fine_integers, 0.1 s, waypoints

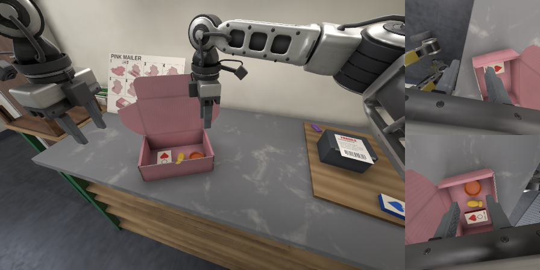R 485 -99 978, 0 0 -100, -100 1 0, 44. L 436 177 1013, 5 -2 -100, 89 -46 6, 44. Base. Head -11 39. Camera 124 -17 1217, 76 -15 -63, -20 -98 0
48478,-9853,97844,22102,-22314,-69,4443,43641,17681,101290,26419,16086,519,4356,0,0,0,-2000,6796

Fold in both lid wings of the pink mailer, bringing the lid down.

48707,-12164,100066,22402,-22617,-955,4443,47118,17280,101992,24633,17408,-779,4356,-5,4,2,-1981,6799
